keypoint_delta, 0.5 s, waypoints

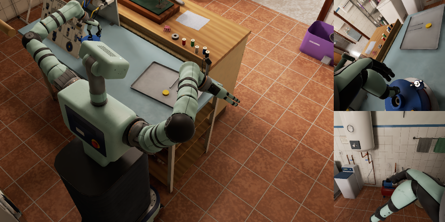R 258 958 839, 58 71 40, 59 -2 -81, 81, tips 13 -10 103, 18 89 104, 3 90 105. L -402 1157 1461, -11 99 -6, -88 -12 -46, 23, tips 13 -22 105, 20 -57 106, 5 -57 105. Base. Camera 1438, 1 79 62, 100 -1 0

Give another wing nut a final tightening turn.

R500500500i500500500 L497500538531500474493498501t500500500i500500500m500500500 B500500500
